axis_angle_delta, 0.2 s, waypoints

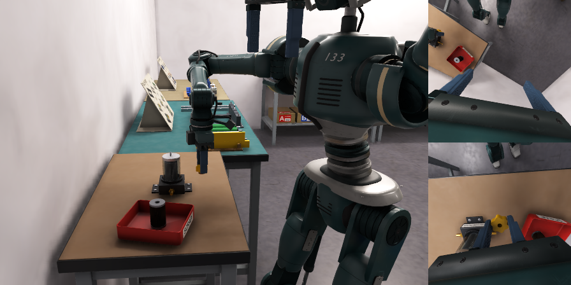R 342 -217 114, 0 0 -100, 19 98 0, 34. L 377 177 487, 0 0 -100, 0 100 0, 110. Base. Camera 744 728 527, -40 -86 -31, -91 42 0

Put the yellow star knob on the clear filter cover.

right position: 0.9 -1.9 4.1; rotation: 0.00 0.00 1.00 11.0; gripper: 0.0
left position: 0.0 0.0 0.0
base: 0.0 0.0 0.0
